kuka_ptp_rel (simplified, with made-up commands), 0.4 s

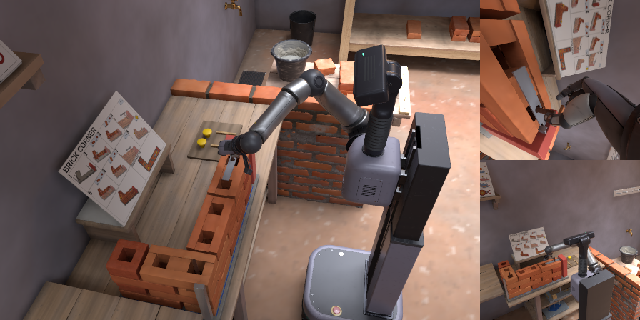R joints 138 3 56 88 -86 -80 62, 528 10 284, 3 -51 -86, 100 1 3, 20, tips 13 16 105, 12 62 105, 5 37 57, -8 35 50. Torso joints 679. Base. Camera 179 996 1344, 21 -66 -72, -97 -23 -7

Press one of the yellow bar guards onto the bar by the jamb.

PTP_REL {A1 -0.06, A2 0.10, A3 0.19, A4 -0.07, A5 -0.12, A6 -0.19, A7 -0.10}
GRIP(20.1)
SET_middle({middle_x 0.0, middle_y 1.2, middle_z 2.8})
SET_ring({ring_x 0.1, ring_y -0.5, ring_z 4.7})
